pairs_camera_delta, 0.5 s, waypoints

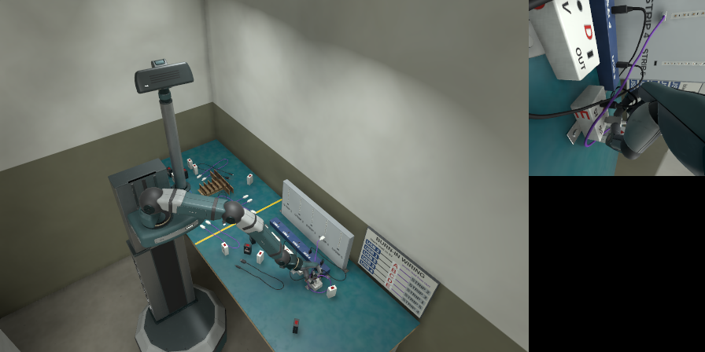R 265 518 1827, 46 89 4, 81 -44 38, 4, tips 16 34 106, 20 59 109, 7 45 62. Base. Camera 1617, 1 -76 -65

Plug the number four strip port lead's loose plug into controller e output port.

position x=-2 y=+8 z=+5 rotation rx=+0.0 ry=-0.1 rz=+0.1 grip=-4 thumb thumb_x=+5 thumb_y=+27 thumb_z=-18 index index_x=+5 index_y=-27 index_z=-22 middle middle_x=+0 middle_y=+0 middle_z=+1 | base forward=+0 left=+0 turn_left=+0.0
